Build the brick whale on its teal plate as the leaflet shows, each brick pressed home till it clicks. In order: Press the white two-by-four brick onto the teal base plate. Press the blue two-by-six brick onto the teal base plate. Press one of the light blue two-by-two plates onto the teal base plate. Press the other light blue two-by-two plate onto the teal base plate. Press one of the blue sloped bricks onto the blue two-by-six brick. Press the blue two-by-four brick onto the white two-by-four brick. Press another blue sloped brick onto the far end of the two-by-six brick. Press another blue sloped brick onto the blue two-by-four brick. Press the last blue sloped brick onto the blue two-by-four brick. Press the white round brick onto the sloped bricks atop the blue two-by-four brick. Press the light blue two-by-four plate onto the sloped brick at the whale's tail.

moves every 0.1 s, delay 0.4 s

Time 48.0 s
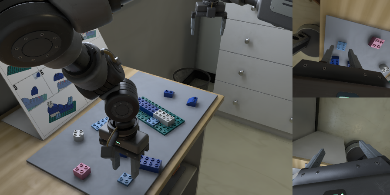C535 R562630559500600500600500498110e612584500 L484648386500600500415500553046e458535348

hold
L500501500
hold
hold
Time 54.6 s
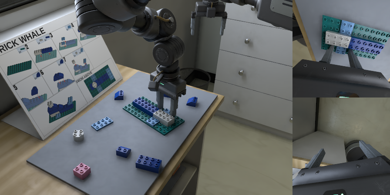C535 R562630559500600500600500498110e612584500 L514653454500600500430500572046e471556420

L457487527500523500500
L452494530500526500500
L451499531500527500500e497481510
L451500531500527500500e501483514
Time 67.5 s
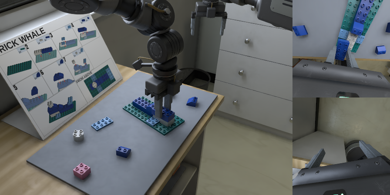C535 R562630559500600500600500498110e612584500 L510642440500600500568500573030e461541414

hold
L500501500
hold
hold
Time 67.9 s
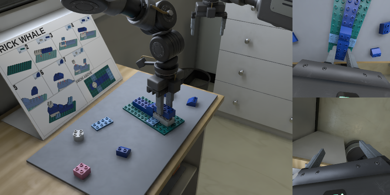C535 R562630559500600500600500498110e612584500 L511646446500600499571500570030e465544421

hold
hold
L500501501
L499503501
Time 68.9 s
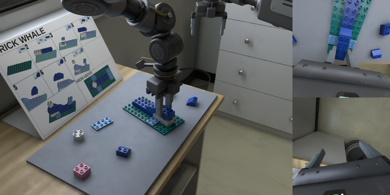C535 R562630559500600500600500498110e612584500 L511647446500600500571500570030e465545421

L500510500
L500513500
L500516500
L500516500
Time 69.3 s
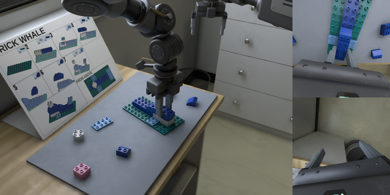C535 R562630559500600500600500498110e612584500 L511647446500600500571500570030e466545421

L500512500
L500505500
L500499500
L500497500
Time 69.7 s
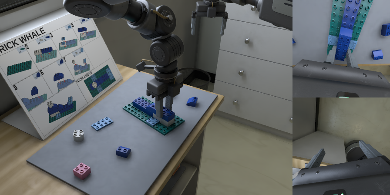C535 R562630559500600500600500498110e612583500 L511649446499600500571501570031e466546420

hold
hold
hold
hold
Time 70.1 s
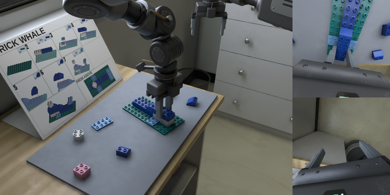C535 R562630559500600500600500498110e612584500 L511649446500600500571500570030e466546420

hold
L500500500500500500516
hold
hold
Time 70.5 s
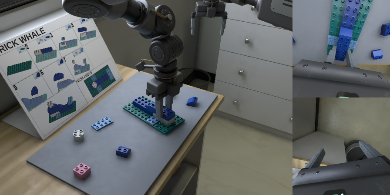C535 R562630559500600500600500498110e612584500 L511648446500600500571500570030e466546420

hold
hold
hold
L500491502500499500500
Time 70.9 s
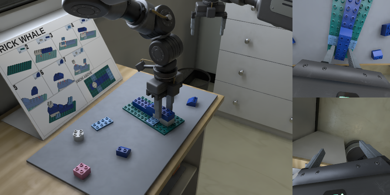C535 R562630559500600500600500498110e612584500 L511648446500600500571500570046e466546420

L501482505500495500500
L502480513500481500500e500487511
L504484521500467500500e505492515
L505490527500459500500e509497517
L506494529500457500500
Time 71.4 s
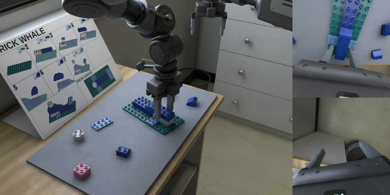C535 R562630559500600500600500498110e612584500 L511647446500600500571500570046e466545420

L505498530500456500500
L506499530500456500500
L505500529500457500500
L505500529500457500500
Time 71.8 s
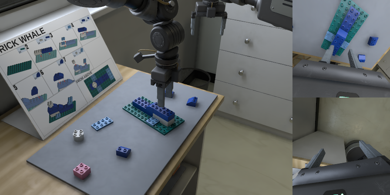C535 R562630559500600500600500498110e612583500 L512640454500600500540500592046e467541425

L505501529500456500500
L506502529500456500500e516506517
L506504529500457500500
L505507529500458500500
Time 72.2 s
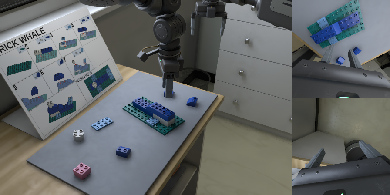C535 R562630559500600500600500498110e612583500 L514640465500600500482500598046e472544431

L504513522500462500500
L503518516500468500500
L501516508500481501500
L500512503
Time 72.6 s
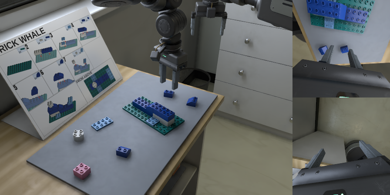C535 R562630559500600500600500498110e612584500 L517641477500600500429500571046e478547438

L500506500501499500500
hold
L500501499
hold
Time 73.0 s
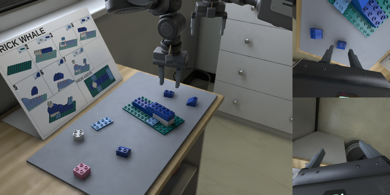C535 R562630559500600500600500498110e612583500 L518647484500600499406500534046e485553441

hold
hold
L500507500
L500515500
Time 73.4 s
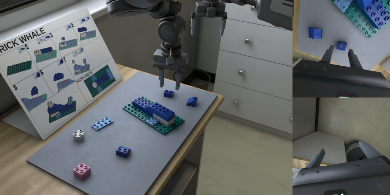C535 R562630559500600500600500498110e612583500 L518648484500600500406500533046e485554440

L500518499
L500514500
L500509500
L501505500
hold
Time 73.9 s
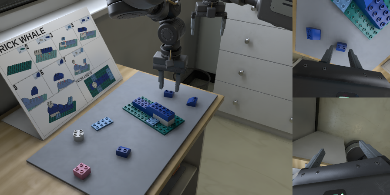C535 R562630559500600500600500498110e612583500 L518651484500600500406500533046e486555440

hold
hold
L499500500500500500460
L500500500500500500460
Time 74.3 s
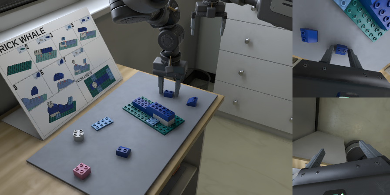C535 R562630559500600500600500498110e612583500 L518656484500600500406500533046e487558440

L500500500500500500460
L500500500500500500467
hold
hold
hold
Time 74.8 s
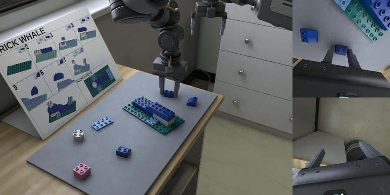C535 R562630559500600500600500498110e612583500 L518656484500600500406500533033e487558440

hold
L499491499500506500500
L498483499500513500500
L496477497500525500500e488479504
L493477494500535500500
L488479491500540500500
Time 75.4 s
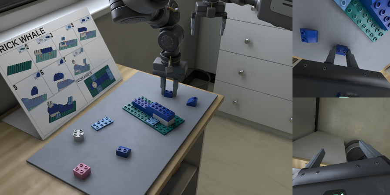C535 R562630559500600500600500498110e612583500 L518656484500600500406500533031e488558440

L484483489500541500500
L481488488500542500500
L480491487500542500500
L479495485499542500500e485482492
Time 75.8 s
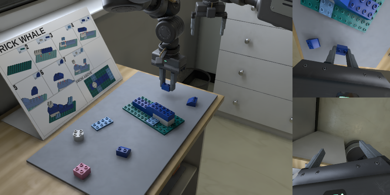C535 R562630559500600500600500498110e612584500 L516647483500600500424500566031e483551440

L479498485500542500500e485483490
L478500485500541500500e487485491
L477500485500542500500
L478501485500542500500
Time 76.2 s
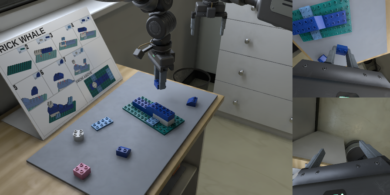C535 R562630559500600500600500498110e612584500 L508642478500600500473500596031e476543437

L478503485500541500500
L480506486500537500500
L483509488500530500500
L490510493501518500500
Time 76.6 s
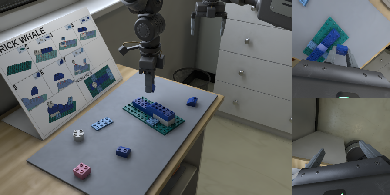C535 R562630559500600500600500498110e612584500 L499642472500600500529500596031e470537433

L495509497
L499505500
L500502500
hold
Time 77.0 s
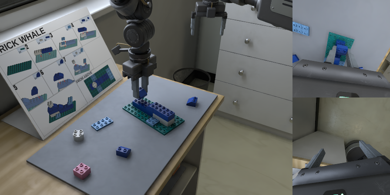C535 R562630559500600500600500498110e612584500 L492645467500600499569500572031e467534429

hold
L500503500
L500505500
L500505500
L501504500
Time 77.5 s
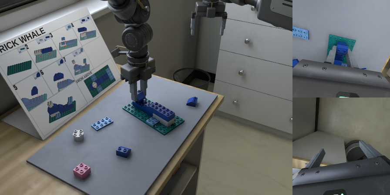C535 R562630559500600500600500498110e612584500 L491647466500600500571500570031e466536428

hold
L500502500
hold
hold
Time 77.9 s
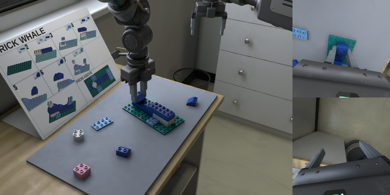C535 R562630559500600500600500498110e612584500 L491648466500600500571500570031e467537428

L500505500
L500508500
L500510500
L500512500
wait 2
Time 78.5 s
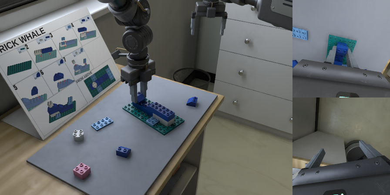C535 R562630559500600500600500498110e612584500 L491649466500600500571500570031e467537428

L500505500
L500501499
L500500499
hold
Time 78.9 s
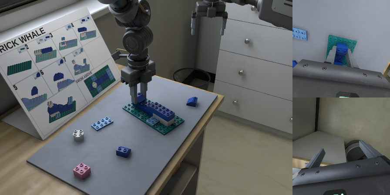C535 R562630559500600500600500498110e612584500 L491649466500600500571500570031e467538429

hold
L501500500500500500515
hold
hold
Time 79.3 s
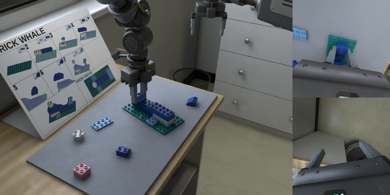C535 R562630559500600500600500498110e612584500 L491649466500600500571500570031e467538428

L500500500
hold
hold
L500490500
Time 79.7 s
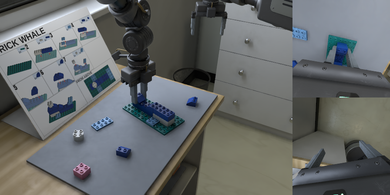C535 R562630559500600500600500498110e612584500 L491649466500600500571500570034e467538428

L500481498e495484500
L498474490500496500500
L497475478499490500500
L495484468500477500500
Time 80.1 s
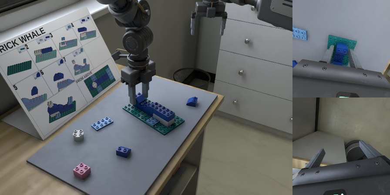C535 R562630559500600500600500498110e612584500 L491649466500600500571500570046e467538428

L493493462500465500500
L492500458500459499500
L492500459500457499500
L493501459499457500500e488503461
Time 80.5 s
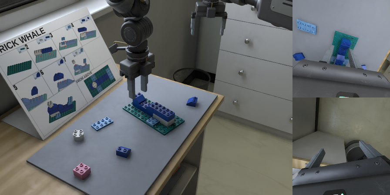C535 R562630559500600500600500498110e612583500 L491640461500600500564500577046e463531425

L494500459499458500500e490501462
L494500459500458500500e491500460
L493500458500457500500
L492500458500457500500
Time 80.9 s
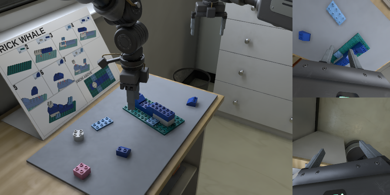C535 R562630559500600500600500498110e612583500 L487639445500600500514500599046e457532409

L493501459500458500500
L494503460500458500500
L494507463500459500500
L495516473500466500500e503505477
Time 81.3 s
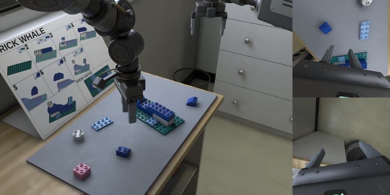C535 R562630559500600500600500498110e612584500 L484639429500600500457500590046e453533393

L497522486500475500500
L499520496500487499500
L500513499
L500506501
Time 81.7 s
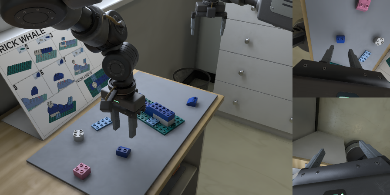C535 R562630559500600500600500498110e612584500 L482641413500600500415500553046e452533375

L501503500
hold
hold
hold
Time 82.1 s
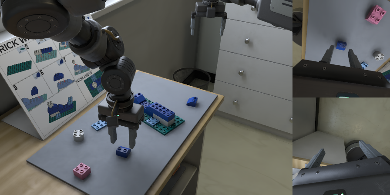C535 R562630559500600500600500498110e612584500 L481648411500600500407500538046e453536373

L500507500
L500515500
L500517499
L500514500
L500509500
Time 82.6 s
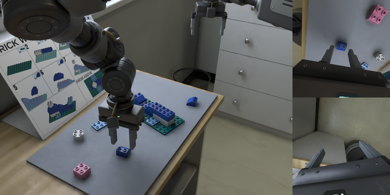C535 R562630559500600500600500498110e612584500 L481649411500600500408500538046e453537374

L501505500
L501502500
hold
L500500500
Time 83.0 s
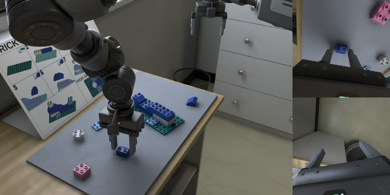C535 R562630559500600500600500498110e612584500 L481654411500600500408500538046e454540375

hold
hold
L500500500500500500460
L500500500500500500460
L500500500500500500460
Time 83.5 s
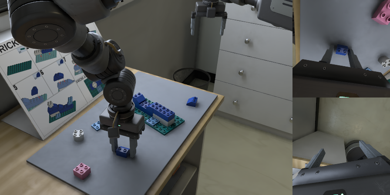C535 R562630559500600500600500498110e612584500 L481656411500600500408500538046e455541375

L500500500500500500460
L500500500500500500469
hold
hold
hold
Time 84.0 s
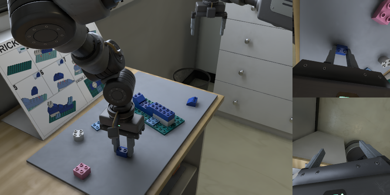C535 R562630559500600500600500498110e612584500 L481656411500600500408500538031e455541375

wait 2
L501490500500504501500
L502480501500509501500
L504469505500522500500
L508466507499534500500e494480507
L514467514499541500500e493481517
L519473519500543500500e497488527
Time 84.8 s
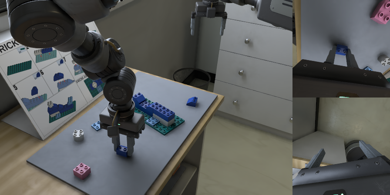C535 R562630559500600500600500498110e612584500 L481654411500600500409500541031e454541375

L523483524500542500500
L526490527500542500500
L529496528499543500500
L529499528499543500500
